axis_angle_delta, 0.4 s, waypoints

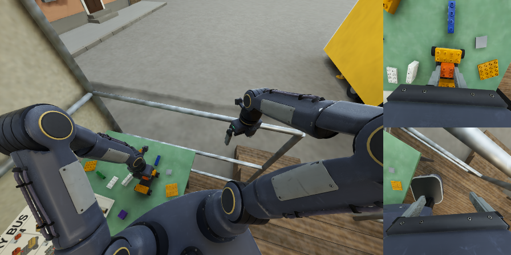R 291 -341 295, 0 0 -100, 0 -100 0, 110. L 360 119 70, 0 0 -100, -58 -82 0, 31. Base. Camera 43 -26 804, 58 -21 -79, -34 -94 0

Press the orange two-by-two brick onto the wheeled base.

right position: 0.0 0.0 0.0; rotation: -0.45 -0.89 -0.02 0.1
left position: 0.1 -0.1 -1.2; rotation: -0.03 -0.08 -1.00 0.5; gripper: 0.0
base: 0.0 0.0 0.0
